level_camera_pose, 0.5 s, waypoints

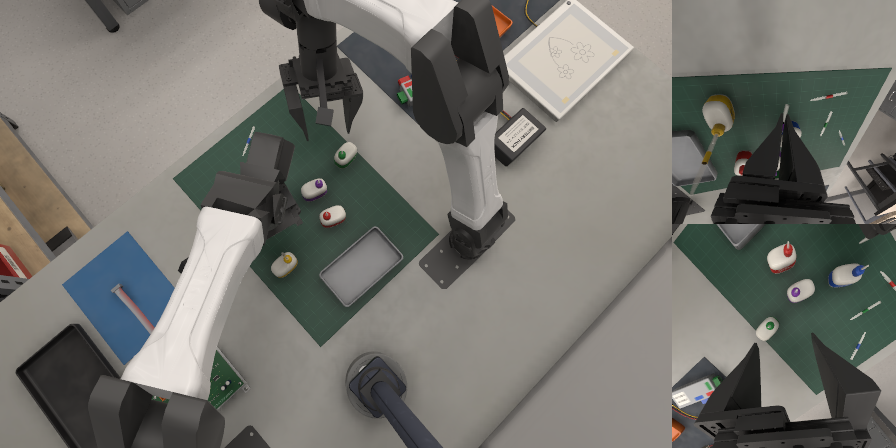R -13 647 311, 2 95 -32, -97 -5 -22, 69. L -152 696 149, -8 98 17, -51 -19 84, 4. Camera 1556, 0 97 22, 100 0 0
R497662328502595468403495478069 L462674287492598517449481584004

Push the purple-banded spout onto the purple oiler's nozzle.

L467650299474564572426438528000
